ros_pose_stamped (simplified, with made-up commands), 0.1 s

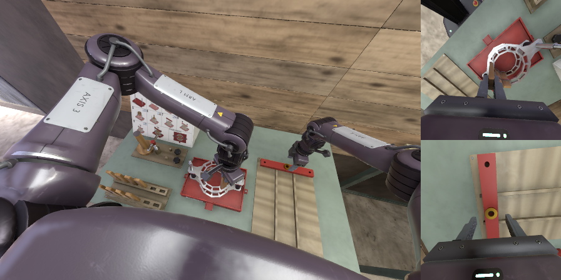R 576 -295 85, 0 0 -100, -100 -1 0, 66. L 353 17 228, 1 0 -100, 70 71 1, 11. Base. Camera 127 17 790, 56 15 -82, 26 -97 0
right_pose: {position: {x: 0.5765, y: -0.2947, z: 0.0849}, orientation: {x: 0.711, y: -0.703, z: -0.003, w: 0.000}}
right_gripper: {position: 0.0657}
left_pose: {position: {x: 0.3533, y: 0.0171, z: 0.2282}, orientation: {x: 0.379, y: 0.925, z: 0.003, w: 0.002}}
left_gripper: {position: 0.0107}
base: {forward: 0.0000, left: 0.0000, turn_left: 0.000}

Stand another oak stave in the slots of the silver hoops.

right_pose: {position: {x: 0.5763, y: -0.2945, z: 0.0851}, orientation: {x: 0.711, y: -0.703, z: -0.002, w: 0.001}}
left_pose: {position: {x: 0.3532, y: 0.0171, z: 0.2039}, orientation: {x: 0.379, y: 0.925, z: 0.002, w: 0.003}}
left_gripper: {position: 0.0000}
